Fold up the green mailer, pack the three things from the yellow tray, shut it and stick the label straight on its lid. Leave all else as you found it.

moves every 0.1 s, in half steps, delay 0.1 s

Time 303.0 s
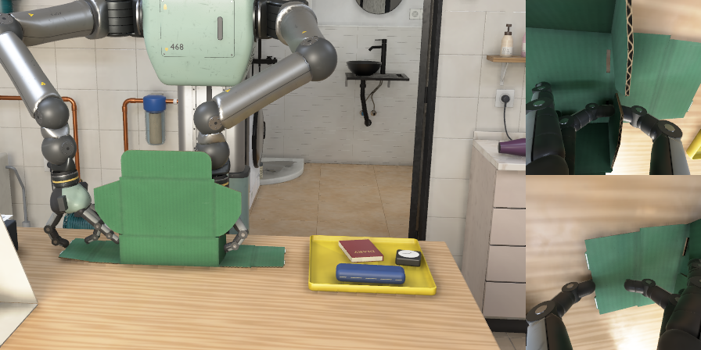C515 R397646639515599499599485496039t500466632i523601630m500523630r477600632e345528680 L481646628510599496599489493000t500511629i523409639m500494631r477415641e532540655

R551460494500498496500t500515495
R559470496500498493500t500517494r500504496
R549486495t500519494
R533504496t500518495
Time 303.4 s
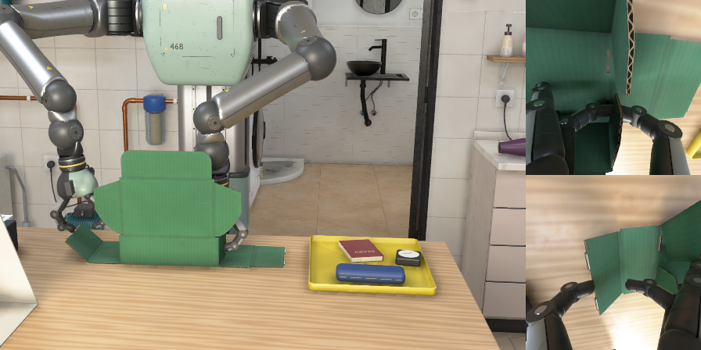C515 R402637638515599499599485495038t500468628i523603629m500523630r477599633e346523679 L481646628511599496599489493000t500511629i523410639m500494631r477415641e532540655

Rt500511499
Rt500504502
Rt500499505r500504496
Rt500494507
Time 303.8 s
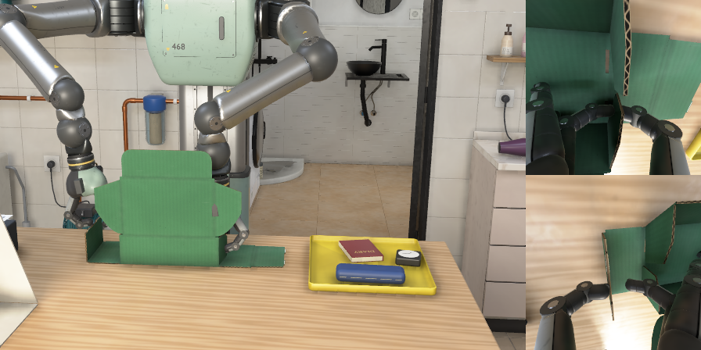C515 R407637638517599499599483497019t500487621i523603629m500523630r477598633e347524678 L482646628510599496599489493000t500511629i523408638m500494631r477414640e532540655

R490508499t500491509
R464512499501500497500t500488509
R443522501501500494500t500486510r500504496
R439536501499500491500t500484510
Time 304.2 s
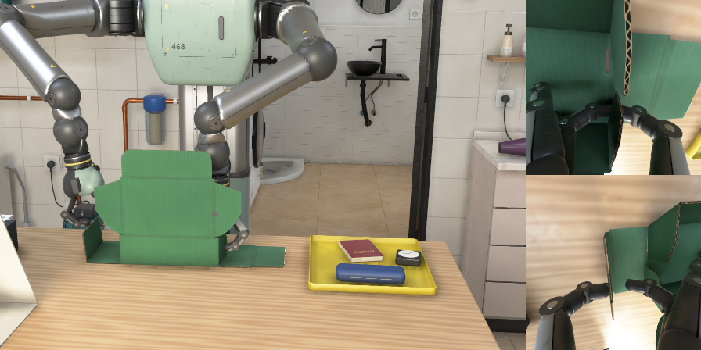C515 R404637638518598499598482497020t500485623i523603629m500524630r477598633e345524679 L482646628510599496599489493000t500511629i523408638m500494631r477414640e532540655

R453548501500500488500t500486508
R473552498500500486500t500493503i500501499
R497546499499500484500t500501498i500498502r500504496e495528508
R525524498499500487500t500504497
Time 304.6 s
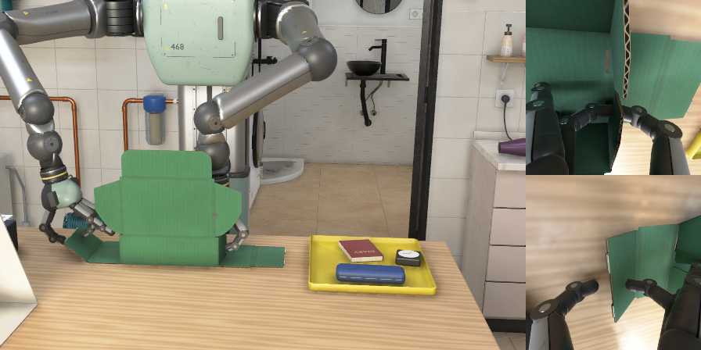C515 R394645638526597499597474496036t500470633i523603628m500524630r477598633e339529685 L481646628510599496599489493000t500511629i523409638m500494631r477414640e532540655

R542506499500500488500t500504497
R550496497499500487500t500503498
R552496495499500484500r500504496
R554496496499500484500r500504497
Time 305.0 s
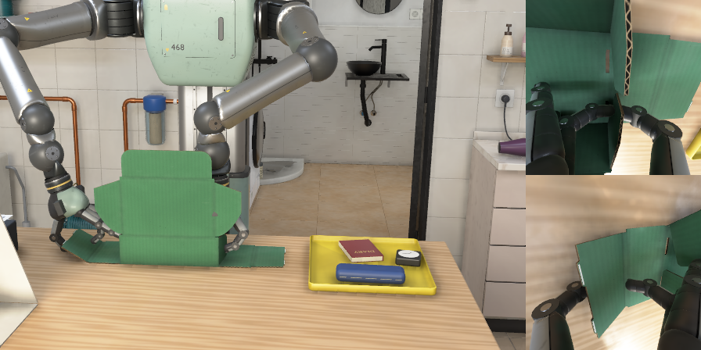C515 R402648638535594498593465497032t500473629i523603629m500524630r477597634e340532685 L482646628510599496599489493000t500511629i523409638m500494631r477414640e532540655

R547490496500500486500r500505496
R537476498500500486500 L504536502502494477500
R527462497500500488500r500505495 L504536502503494479500
R529454498498500489500r500502498e492480503
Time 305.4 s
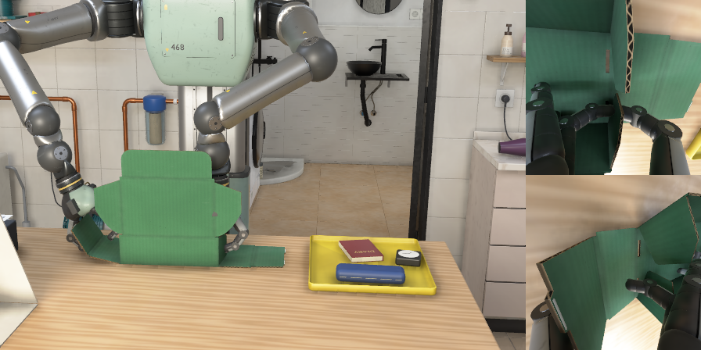C515 R412645638545589498589455496033t500472629i523603629m500524630r477601631e340534685 L481646628510599496599490494000t500511629i523409638m500494631r477414640e532540655

R536458496500500493500t500504499
R540464496t500504500
R543466496501500497500t500504500
R540468496
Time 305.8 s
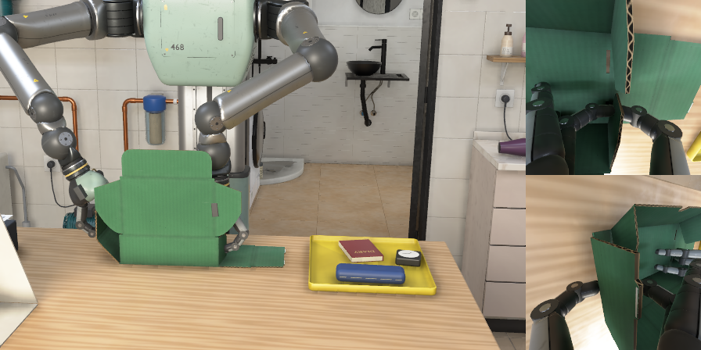C515 R418636638550587498587450497032t500473629i523603629m500524630r477603629e340531685 L481647628510599497599490494000t500511629i523409639m500494631r477414640e533540655

R540468496501500497500
R536466496500500493500
R534466497500500488500
R529468498499500479500
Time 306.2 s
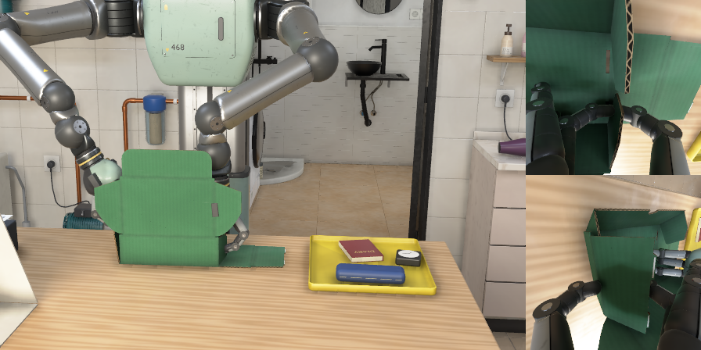C515 R427629637552585498585448496031t500475629i523603629m500524630r477603629e341529683 L482647628510599497599490494000t500511629i523409638m500494631r477414640e533540655

R522474498499500469500
R509482499499500465500
R501488497498500463500t500501500
R493494497499500465500e481522526
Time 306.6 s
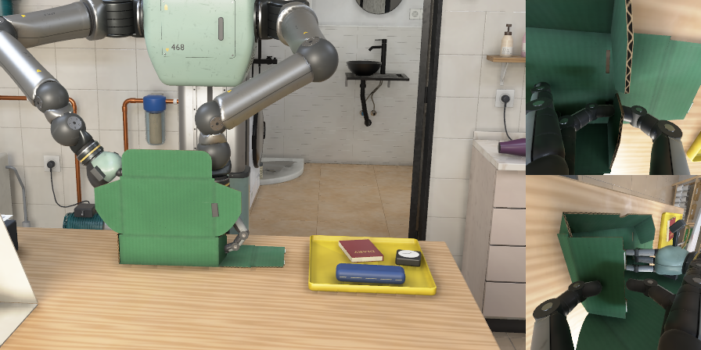C515 R432622637568573497573432497031t500476629i523603629m500524631r477603629e337532688 L482647628510599497599490494000t500511629i523409638m500494631r477414640e533540655

R494496499500500467500
R496496498498500468500t500499500
R501496497498500471500
R511496498499500479500
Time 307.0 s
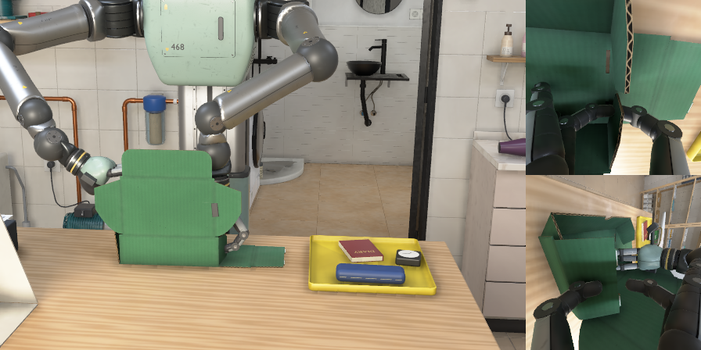C515 R432620637584554497554416498030t500476629i523603629m500524630r477603629e334537693 L482647628510599497599490494000t500511629i523409638m500494631r477414640e532540655

R521496499500500488500t500499500
R517498496t500499500
R506502498t500499500
hold
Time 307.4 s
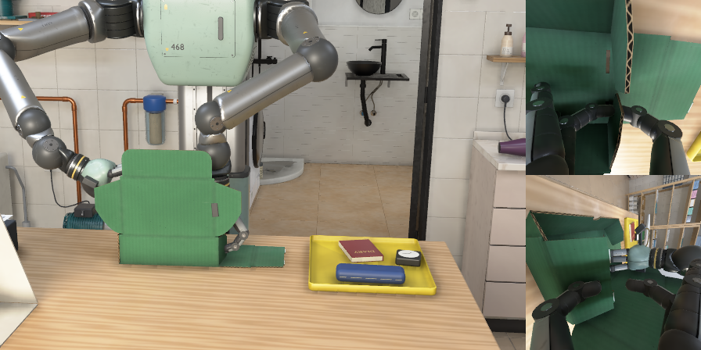C515 R435619637589546496546411499031t500475629i523603629m500524630r477603629e334541694 L482647628510599497599490494000t500511629i523409638m500494631r477414640e532540655

hold
R481514500501500490500t500497500m500502500
R462528500502500485500t500494500m500504500
R455536500501502487500
